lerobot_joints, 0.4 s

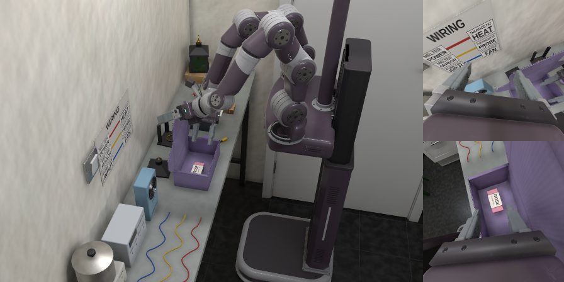R joints -28 22 54 82 91 32 41, 385 115 130, 4 62 -78, 99 -12 -5, 56. L joints 29 -5 25 130 118 36 4, 452 275 349, 82 -14 -56, -41 -82 -40, 94. Torso joints 771. Base. Camera 16 1574 1382, 17 -75 -64, -98 -22 0
{"right_j1.pos": -27.5, "right_j2.pos": 22.2, "right_j3.pos": 54.3, "right_j4.pos": 81.8, "right_j5.pos": 91.3, "right_j6.pos": 32.1, "right_j7.pos": 40.6, "right_grip.pos": 59, "left_j1.pos": 29.2, "left_j2.pos": -5.1, "left_j3.pos": 24.6, "left_j4.pos": 130.1, "left_j5.pos": 118.1, "left_j6.pos": 36.1, "left_j7.pos": 3.6, "left_grip.pos": 100, "t1.pos": 771.2, "forward.pos": 0.0, "left.pos": 0.0, "turn_left.pos": 0.0}

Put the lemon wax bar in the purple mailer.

{"right_j1.pos": -15.1, "right_j2.pos": 10.6, "right_j3.pos": 58.4, "right_j4.pos": 95.4, "right_j5.pos": 92.9, "right_j6.pos": 31.6, "right_j7.pos": 41.3, "right_grip.pos": 59, "left_j1.pos": 29.1, "left_j2.pos": -5.1, "left_j3.pos": 24.7, "left_j4.pos": 130.1, "left_j5.pos": 118.2, "left_j6.pos": 36.1, "left_j7.pos": 3.5, "left_grip.pos": 100, "t1.pos": 771.3, "forward.pos": 0.1, "left.pos": 0.0, "turn_left.pos": 0.0}
